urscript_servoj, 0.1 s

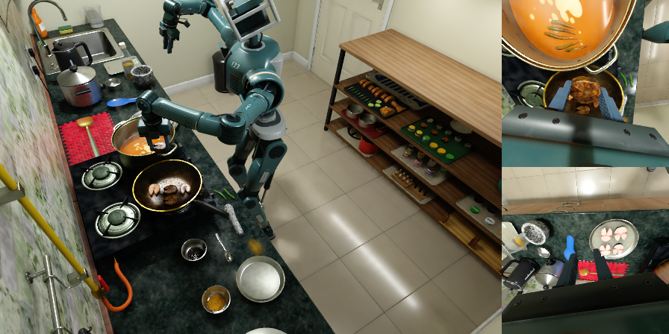R joints 130 73 -101 121 -80 101 -158, 384 -329 1207, 26 -9 -96, -41 89 -19, 30. L joints 109 56 -98 93 -79 97 -60, 480 309 1132, 0 0 -100, -99 13 -1, 49. Torso joints 467. Base. Camera 383 1293 1992, -18 -67 -72, -97 26 0
servoj([2.2669, 1.2707, -1.7594, 2.1106, -1.4013, 1.7668, -2.7637]) # right
rq_move(186) # right
servoj([1.8956, 0.9767, -1.7094, 1.6281, -1.3813, 1.6850, -1.0541]) # left
rq_move(140) # left
set_torso([0.467])
set_base([0.000, 0.000, 0.0000])

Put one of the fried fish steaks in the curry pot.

servoj([1.8696, 0.8127, -1.6872, 1.5395, -1.3635, 1.6715, -0.9690]) # left
rq_move(144) # left
set_base([0.000, 0.000, 0.0005])
